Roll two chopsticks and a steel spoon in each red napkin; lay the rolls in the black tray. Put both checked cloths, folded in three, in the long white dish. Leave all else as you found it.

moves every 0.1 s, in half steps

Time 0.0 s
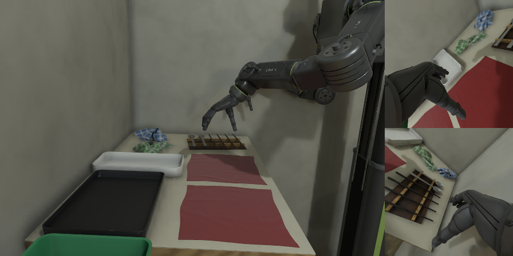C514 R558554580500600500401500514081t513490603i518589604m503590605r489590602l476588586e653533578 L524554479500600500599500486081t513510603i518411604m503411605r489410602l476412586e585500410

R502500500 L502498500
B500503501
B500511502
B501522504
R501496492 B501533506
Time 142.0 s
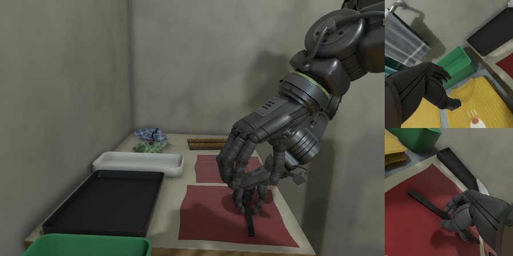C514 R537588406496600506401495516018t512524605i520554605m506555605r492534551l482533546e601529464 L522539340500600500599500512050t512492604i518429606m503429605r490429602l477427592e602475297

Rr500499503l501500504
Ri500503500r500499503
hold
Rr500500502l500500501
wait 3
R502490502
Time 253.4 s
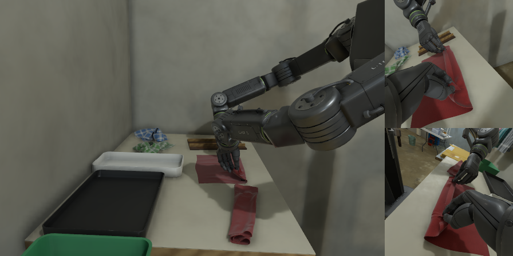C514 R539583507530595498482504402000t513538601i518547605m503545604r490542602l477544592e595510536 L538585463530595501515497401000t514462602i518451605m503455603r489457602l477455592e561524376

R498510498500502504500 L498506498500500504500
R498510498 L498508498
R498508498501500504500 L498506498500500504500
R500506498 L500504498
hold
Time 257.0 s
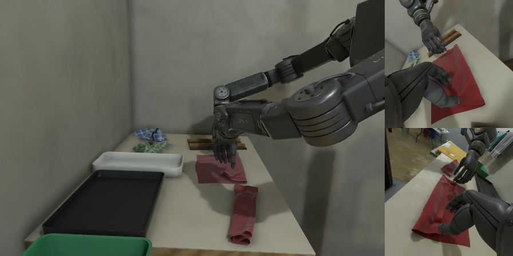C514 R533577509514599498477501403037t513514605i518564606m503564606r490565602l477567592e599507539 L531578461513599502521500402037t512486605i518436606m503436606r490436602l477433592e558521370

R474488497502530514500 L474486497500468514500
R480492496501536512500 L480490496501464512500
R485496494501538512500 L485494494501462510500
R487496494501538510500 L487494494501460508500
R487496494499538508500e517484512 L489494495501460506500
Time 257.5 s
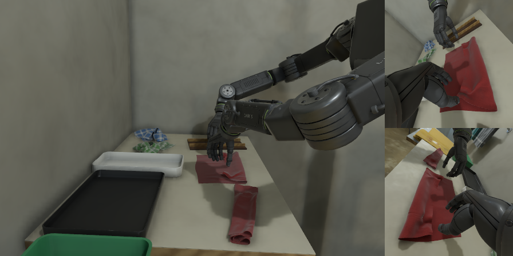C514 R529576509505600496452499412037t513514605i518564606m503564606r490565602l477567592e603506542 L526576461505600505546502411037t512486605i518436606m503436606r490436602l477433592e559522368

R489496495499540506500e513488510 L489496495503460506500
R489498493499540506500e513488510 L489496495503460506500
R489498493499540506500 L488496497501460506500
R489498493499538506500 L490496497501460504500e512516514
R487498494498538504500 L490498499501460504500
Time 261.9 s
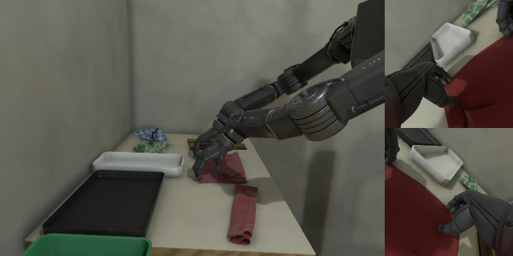C514 R513590505498600497400498502037t512514605i518564606m503564605r490565602l477567592e601517534 L514590461499600503600501502037t512486605i518436606m503436605r490436602l477433592e565524392

hold
R502504498
Lm500499500
hold
Lt501499500
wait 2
Rt500504500i500498500m500499500r500495500l500495500 Lt501496499i500503499r500504500l500504500
R504504499t501512498i500494499m500497499r500494500l500494500 L504506499t501488498i500507499m500502500r500506500l500507500
Rt502520496i500490498m500495499 L504504497t502481496i500511498m500505499
R504504499t502521495i500489498m500494499r500496500l500496500 L506504497t502481495i500510498m500506499
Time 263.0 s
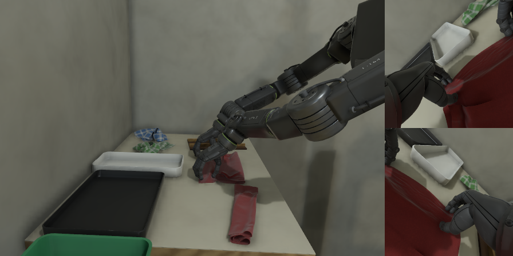C514 R514590505498600497400499502024t513524603i518559605m503562604r490560602l476561592e601517535 L514590461499600503600501502024t513476603i518442605m503438604r490441602l477439592e565525392

R506504499t501516495i500491498m500494499r500496500l500496500 Lt501485496i500509498m500506499r500504500l500503500
Ri500493499m500495500r500495500l500495500 L506502497i500507499m500505500r500504500l500504500
R508502497t500505498i500494499m500495500r500495500l500495500 L506502497t500495499i500506499r500505500l500505500
Rt500502500r500496500l501496500 L506502497t500497500i500505500m500503501r500505500l500505500
R506502499t500503500i500496499m500497500r500497500l501497500 L506504497t500496499i500505499m500503500r500504500l500504500
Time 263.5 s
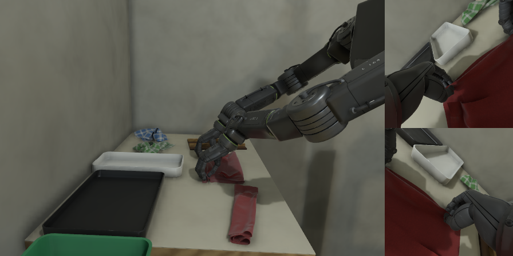C514 R514590504498600496400498502000t514539599i518549603m504553603r490553602l477555592e602517535 L515590461499600503600501502001t514462600i518451603m503446603r490447602l476445592e565525392

R506504499i500495499m500498500r500497500l500497500 Lm500503500r500504500l500504500
R506504499t500505499m500498501r500497500l500497500 L506504499t500494498i499506498m500503500r500503500
R506504499t500505498i499494498m500497500l500497500 L506504499i499507498l501503500
R506504499t500506498i499493498r500498500 L506504499t501494498m500502500r500502500
R506506499m500498500r500498500l500498500 L506504497t501493498i500508498m500502500r500502500l500502500
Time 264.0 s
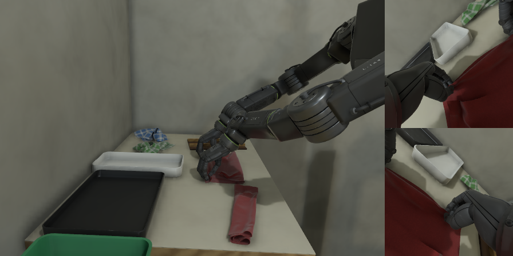C514 R515590504498600496400498502000t514540600i517550604m504549603r490549602l477550592e602517535 L516590461499600503600501502000t514461600i517451604m503450603r490451602l477450592e566525391

R506506499t501506498i500492498 L506506497t501493497m500502500
R508506499t501507497i500491498m500498500r500498500l500498500 L506506497i500509498m500502500r500502500l500502500
R508506499 L506504499t501492497m500503500r500502500
R508506499t501508497i499491497m500498500r500498500l500498500 L508504499i499510497
Ri499490497m500498500 Lt501491496r500502500l500502500
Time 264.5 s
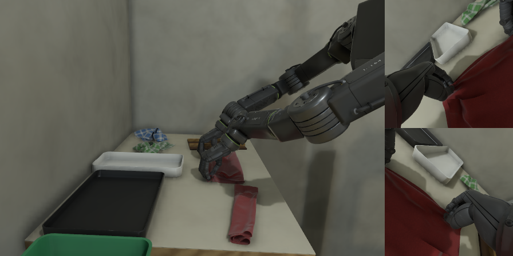C514 R516590504498600496400498502000t514539600i518549605m504547603r490547602l477548592e603517535 L517590461499600503600501502000t514461601i518452605m503452604r490454602l477452592e566525391

R506506499 Lt501490495i499510496m500503499
Rt501509496m500498499r500499500l500499500 Li499511496
Rt501510496i500489496m500498499r500498500l500499500 Lt501490496r500501500
hold
Rl500499500 Ll500501500
Rm500497499 Lt501489495r500501500
Rt501510495l500499500
hold
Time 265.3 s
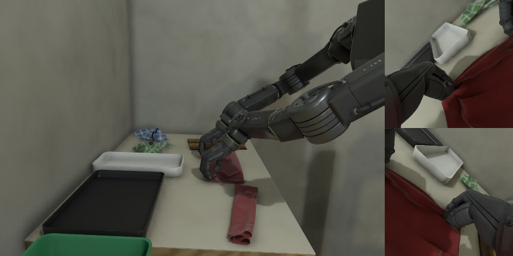C514 R516590505498600496400498502000t514540601i518549605m503546603r490544602l477545592e603517536 L517590461499600503600501502000t514461601i517451605m503453604r490457602l477455592e566526391

R504502497 L502502496
R504498497 L502496496
R506490497 L504490497
R506484497i499488496 L504482497
R506478497 L506478497
R506476497r500499500 L506476497
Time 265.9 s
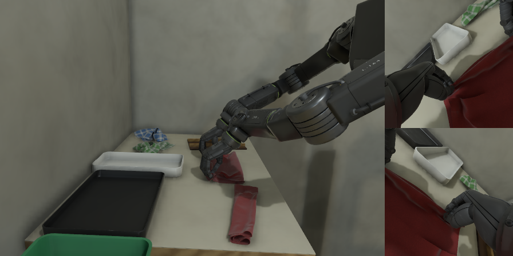C514 R517588504498600496400498502000t514540601i518549605m503545603r490544602l477545592e604516537 L517588461499600503600501502000t513461601i517451605m503453604r490457602l477455592e565525389

R504478497t501511495l500499500 L506480497
R504482497 L504482499
hold
hold
hold
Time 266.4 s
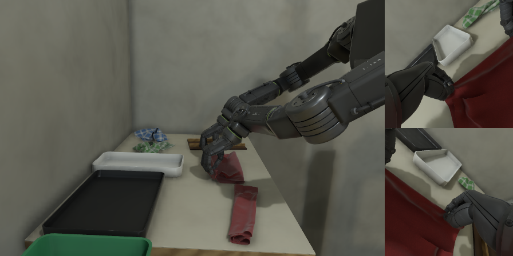C514 R517585504498600496400498502000t514540601i518549605m503545603r490543602l476544592e604514538 L518585461499600503600501502000t513461601i517451605m503453604r490457602l477455592e564525388

R502498498
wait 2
R504494499 L504494497
R506488499 L506490497
R510482499 L508484497
R514478498502500502500 L510480497500502502500
R518472498 L514474498501502504500
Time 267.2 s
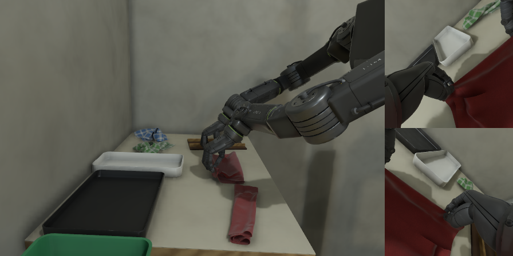C514 R518583504498600497400498502000t514540601i518549605m503545603r490543602l476544592e605513539 L519583461499600503600501502000t513461601i517451605m503453604r490457602l477455592e564525387

R522468499500500504500 L518470498
R529466497500500504500 L524468499501502506500e489492491
R534466498500500504500 L530468502501502506500e473468493
R541472497501500504500 L536474500499502506500e458440497
R545476495501500506500 L541480497499502506500e453424504
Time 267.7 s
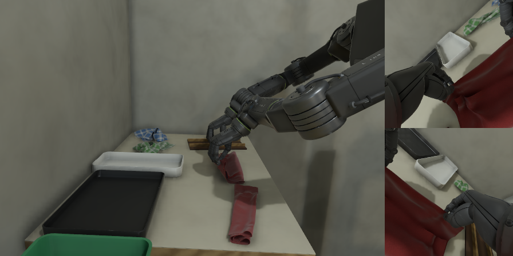C514 R524576505495600497400495502000t514540601i518549605m503545603r490543602l476544592e611508543 L524577462495600504600505500000t513461601i517451605m503453604r490457602l477455592e560520385

R549480496499500506500 L543486495499502506500e458422513
R551484496499500506500 L543490493500502504500e465424520
R551488496499500506500 L543492493500502504500e473428525
R551492494 L545494493e480432532
R551496494500500504500 L545496495500500504500e487440537
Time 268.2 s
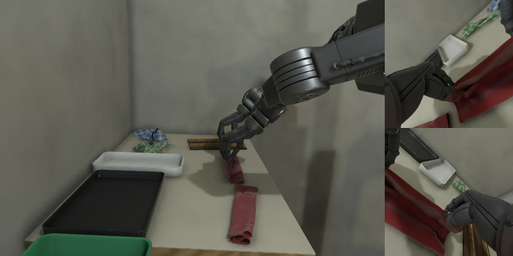C514 R533573504491600497400491502000t514540601i518549605m503545603r490543602l476544592e618502546 L532575461491599504600509499000t513461601i517451605m503453604r490457602l477455592e552505388

R551500496500500504500 L545500495500500504500e495448542
R549506496501500506500 L543504495499500506500e501456542
R549510496501500506500 L543508495e505464543
R547516498 L541514495500500504500e509474543
R547520498500500504500 L541518497500500504500e513480544
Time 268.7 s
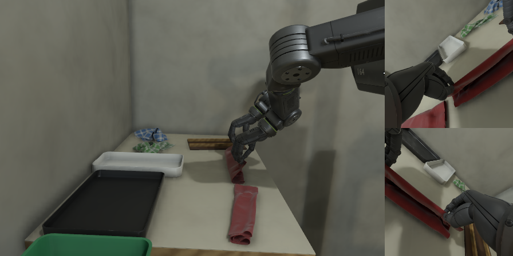C514 R544575504487599497401487502000t514540601i518549605m503545603r490543602l476544592e623498548 L542576461487599504599513498000t513461601i517451605m503453604r490457602l477455592e552496397

R545524497500500504500 L539522497e515490540
R541528497500500504500 L537524496500500504500e517496538
R537530496500500504500 L534524498e518500536
R534530498 L531524498500500504500e518504532
R529526497500500502500 L524522499e517506528
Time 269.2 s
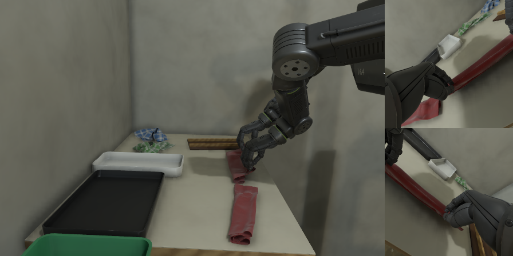C514 R552581504484599497401484502000t514540601i518549605m503545603r490543602l476544592e626498548 L549581461484599504599516498000t513461601i517451605m503453604r490457602l477455592e556494405

R525522497 L521520496e515508524
R518518498502500502500 L516516498
R514512498 L512512497
hold
R504502499
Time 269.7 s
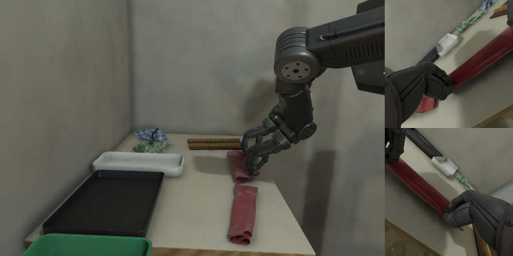C514 R556585504483598497401483502000t514540601i518549605m503545603r490543602l476544592e627500548 L552585461483599504599517498000t513461601i517451605m503453604r490457602l477455592e558496408

R502500498
hold
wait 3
R500502498 L502502498
R500506498498500498500 L502506498500498500500
R498510498 L502510498500498498500e501518492
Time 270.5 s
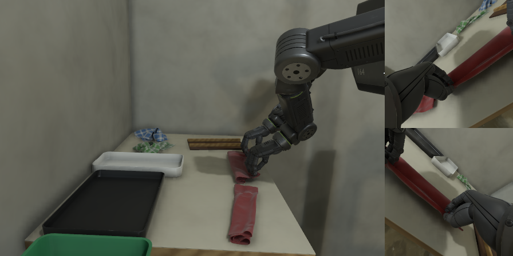C514 R556586504484599497401484502000t514540601i518549605m503545603r490543602l476544592e627500548 L552586461484599504599516499000t513461601i517451605m503453604r490457602l477455592e558496408

R498510500499500496500 L500512498e499522488
R498510500 L500512498500500496500e500524486
R498510498 L500510498e499520488
R500506498500500498500
hold
